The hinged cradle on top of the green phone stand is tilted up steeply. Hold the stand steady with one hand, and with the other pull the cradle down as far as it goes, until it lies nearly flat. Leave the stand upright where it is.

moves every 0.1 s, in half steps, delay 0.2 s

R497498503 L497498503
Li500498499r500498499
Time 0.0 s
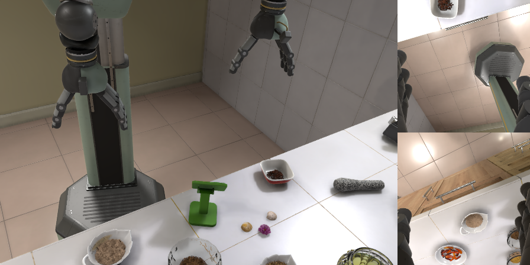C536 R446619417500600500598500522126t500425645i523574647m500574647r477574647e379526442 L546599462500600500402500478126t500576645i523426647m500426647r477426647e476507474

Li500490495r500490495
Li500486493r500486493
Li500480489r500480489
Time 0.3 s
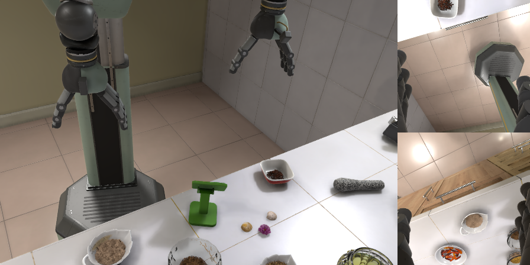C536 R446619417500600500598500522126t500425645i523574647m500574647r477574647e379526442 L546599463500600500402500478126t500576645i523425646m500426647r477425646e476507474

Li500484491r500484491
Li500487491r500487491
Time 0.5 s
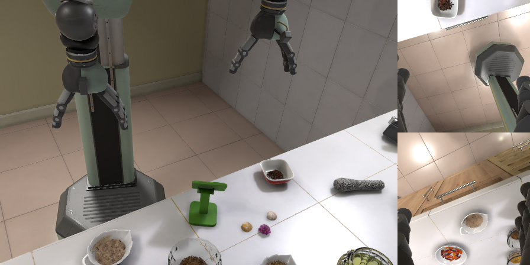C536 R446619417500600500598500522126t500425645i523574647m500574647r477574647e379526442 L547599463500600500402500478126t500576645i523416642m500426647r477416642e476507474

Li500491492r500491492
hold
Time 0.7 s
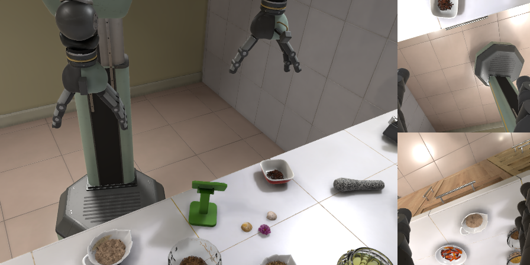C536 R446619417500600500598500522126t500425645i523574647m500574647r477574647e379526442 L547599463500600500402500478126t500576645i523405635m500426647r477405635e476507474

hold
R504500501497498497500 L490506494496502499500t500496500m500504500e496498502
R518502500491492495500e513494506 L476522482488504498500t500493500m500508500e489492504
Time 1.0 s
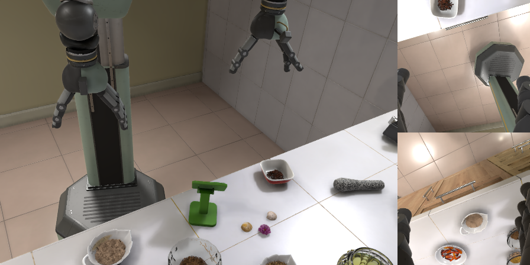C536 R446619417500600500598500522126t500425645i523574647m500574647r477574647e379526442 L547599463500600500402500478126t500576645i523402633m500426647r477402633e476507474

R534504500485486493500 L461540472480506499500t500490500m500510500e479500501
R545506499481482492500 L450556463473508498500t500489500m500511500e471514491
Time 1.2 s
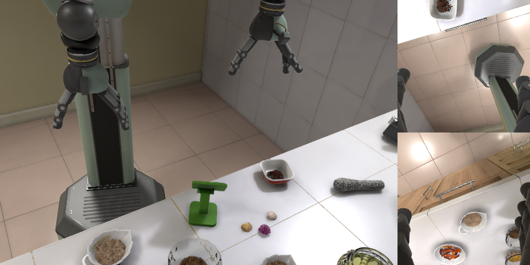C536 R447619417501600499597500523126t500425645i523574647m500574647r477574647e379526442 L545601461500600498402500479126t500574645i523402633m500428647r477402633e475506474

R549508497479482491500 L444566458469510497500t500490500m500511500e470526486
R549508497478480489500 L443570455467510496500t500492500m500511500e473532483
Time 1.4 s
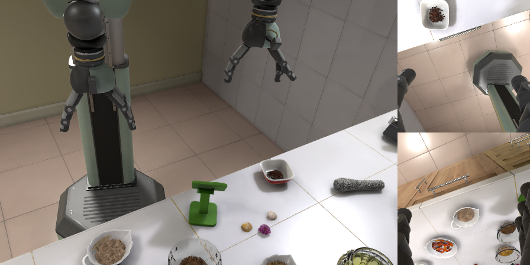C536 R452619416504600493596499529126t500425645i523574647m500574647r477574647e381525443 L541606458500599490402499482115t500568645i523402633m500435647r477402633e473506475

R547508497476480488500 L443570455467510496500t500494500m500510500e481536482
R544508497475480489500 L445568460466510497500t500494500m500504500
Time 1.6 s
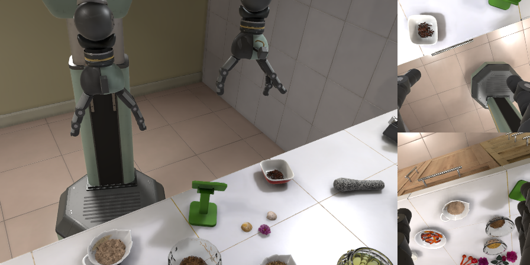C536 R458620415508599485593498536126t500425645i523574647m500574647r477574647e383525443 L535614452501598478401498486103t500562646i523402633m500441647r477402633e470508473

R544508497475480489500 L447570461464512496500t500494499m500504500
R543508499478480489500 L453568463466510497500t500499500m500506500
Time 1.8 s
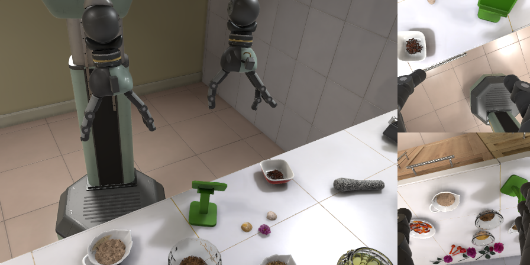C536 R463621415513596477590498543126t500425645i523574647m500574647r477574647e384526444 L529621447501594466400498490094t500559646i523402633m500447647r477402633e467512472

R540508499478480489500 L453572463466510497500t500488501i500498498m500527498r500498498
R535508498478480489500 L456570466464510496500t500501500i500495496m500500499r500495496
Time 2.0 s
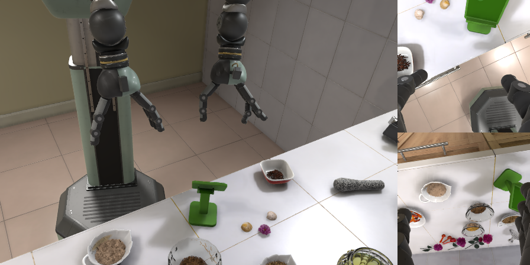C536 R468622414519594470587499550126t500425645i523574647m500574647r477574647e386526444 L524629443501589455400498495089t500555645i523402633m500448647r477402633e467516469

R533508498478480489500 L460564470467510496500t500498499m500495500e534564479
R527506499481482492500 L466556475471510497500t500498499i500496497m500489500r500496497
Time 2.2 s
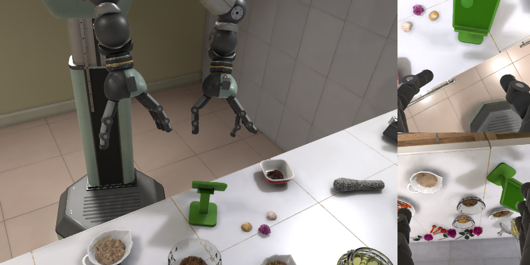C536 R473624414525590464583500556126t500425645i523574647m500574647r477574647e387527444 L519637438499583444400499499074t500553646i523403634m500461647r477403634e468523467

R518504500485486493500 L476542482476506498500t500499499i500496496m500493500r500496496e524560486
R513502500490490494500 L482530490483504499500i500498498r500498498e511552491
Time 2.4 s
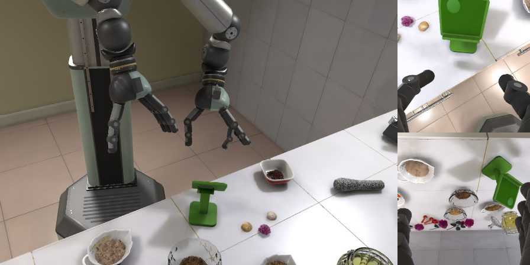C536 R477624413531586459578502562126t500425645i523574647m500574647r477574647e388528444 L515644434498576435400500503082t500553646i523400631m500454647r477400631e471530464

R506500502 L488516495490504499500e507532495
R500498503497498497500 Le503518497
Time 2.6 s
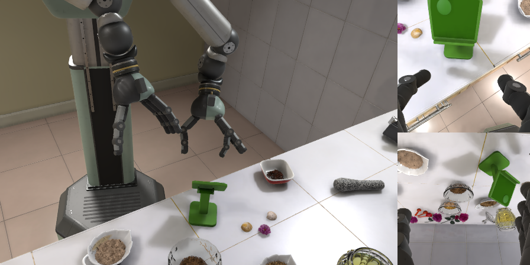C536 R479625413534583456575503566126t500425645i523574647m500574647r477574647e388529444 L513648433497570429400501505082t500552645i523399630m500451647r477399630e474536463

hold
L499498502
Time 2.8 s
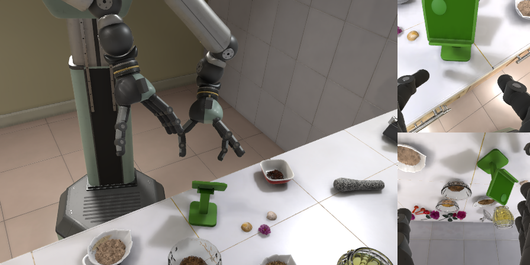C536 R480625413536582456574504567126t500425645i523574647m500574647r477574647e388529444 L512650432496568427400501507084t500551645i523398629m500450647r477398629e475540462

hold
hold
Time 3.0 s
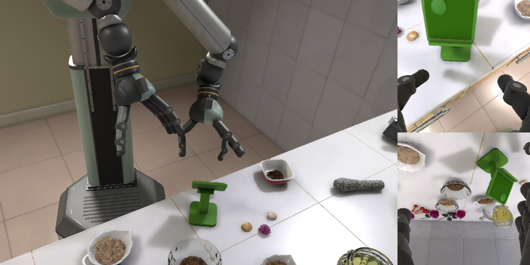C536 R480625413536582455574504567126t500425645i523574647m500574647r477574647e388529444 L512650432496568427400501507084t500552645i523398629m500450647r477398629e475541462

hold
R496498502 L496496505
hold
R496496502
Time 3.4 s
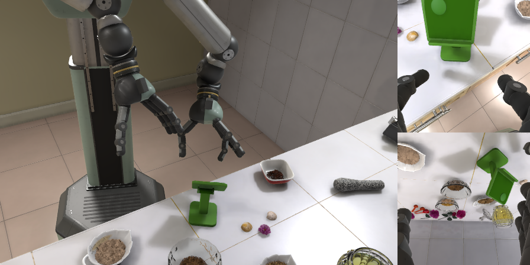C536 R480625413536582455574504567126t500425645i523574647m500574647r477574647e388529444 L512650432496568427400501507084t500552645i523398629m500450647r477398629e475541462

hold
hold
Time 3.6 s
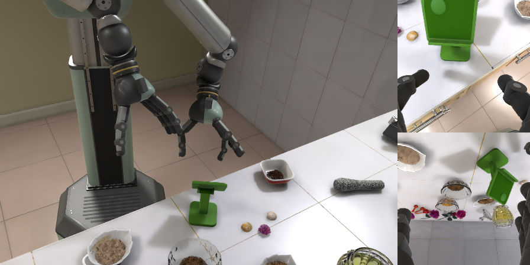C536 R479625413536582455574504567126t500425645i523574647m500574647r477574647e388529444 L512650432496568427400501507084t500552645i523398629m500450647r477398629e475541462

L500510484t500498500m500502500
L505524465t500495500i500501501m500506500r500501501
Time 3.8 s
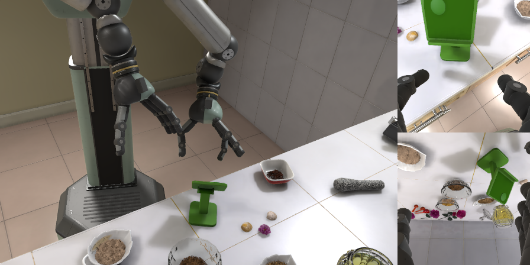C536 R479625413536582455574504567126t500425645i523574647m500574647r477574647e387529444 L511650432496568427400501507084t500552645i523398629m500450647r477398629e475541462

L507538454t500498500i500499500m500501500r500499500
L508544450500498500500t500496500i500501501m500506500r500501501e508524496
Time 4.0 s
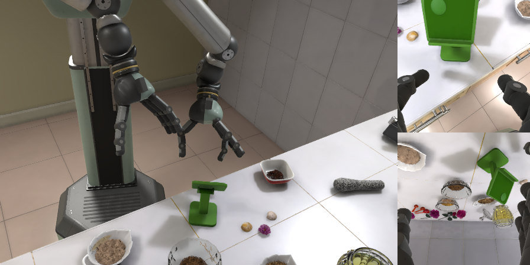C536 R479625413536582455574504567126t500425645i523574647m500574647r477574647e387529444 L512650431496568427400501507084t500551645i523398629m500450647r477398629e475541462

L508546450t500501500i500500499m500499500r500500499e515524497
R497498503 L510548454e515532497
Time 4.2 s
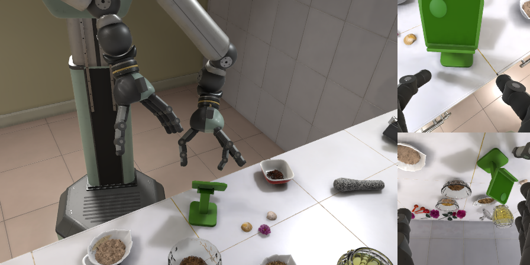C536 R479625413536582455574504567126t500425645i523574647m500574647r477574647e387529444 L513655425496568427400501507078t500549645i523398629m500453647r477398629e474544462

L508548460i500498498r500498498e515536497
L505548465498498499500i500496496r500496496
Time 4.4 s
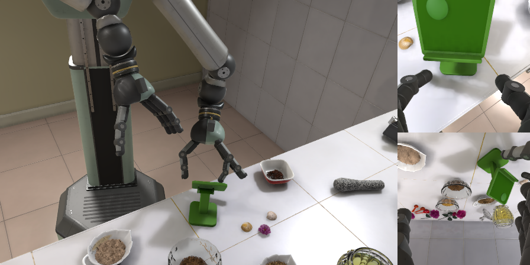C536 R479625413536582455574504567126t500425645i523574647m500574647r477574647e387529444 L514660419496568427400501506076t500548645i523399631m500454647r477399631e476546461

L505542475i500496496r500496496e506540499
L502534486e493542502
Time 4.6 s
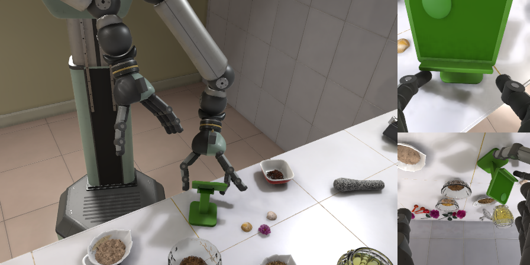C536 R479625413536582455574504567126t500425645i523574647m500574647r477574647e387529444 L515666415496568427400500506079t500549645i523401632m500453647r477401632e477550461

L499524494i500496496r500496496e494530501
L499518502i500496496r500496496e503522503
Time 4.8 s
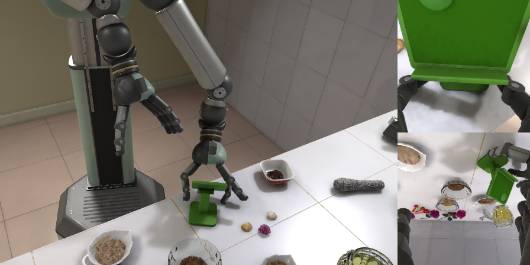C536 R479625413536582455574504567126t500425645i523574647m500574647r477574647e387529444 L516671411496568427400501506079t500550645i523400632m500453647r477400632e478555461

L497512503r500498498
L499514504r500498498
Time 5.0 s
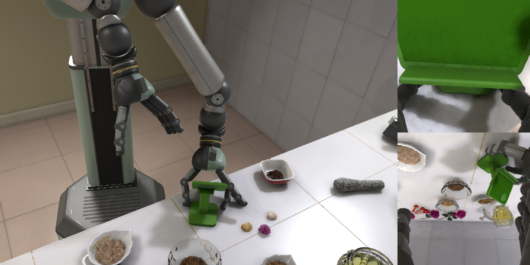C536 R479625413536582455574504567126t500425645i523574647m500574647r477574647e387529444 L516674410496568427400501506079t500550645i523401632m500453647r477400632e477558461

Lr500497498
Lr500497497
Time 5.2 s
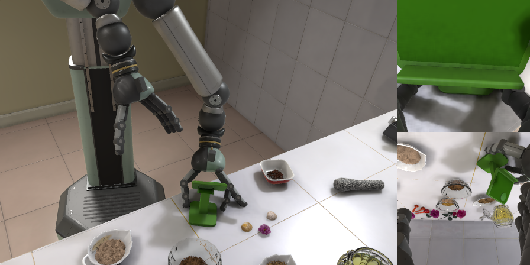C536 R479625413536582455574504567126t500425645i523574647m500574647r477574647e387529444 L516674410497567426400502506079t500549645i523401632m500453647r477400631e477558461

Lr500497497
Lr500497497
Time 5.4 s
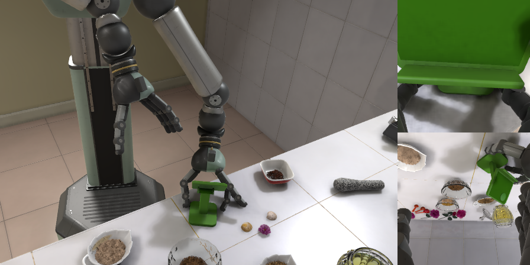C536 R479625413536582455574504567126t500425645i523574647m500574647r477574647e387529444 L516675410497567426400502506079t500549645i523401632m500453647r477399631e477559462

R501500498 Lt500499500i500497497m500502500r500499499
R511504491498500499500 L499506504t500495500m500505500
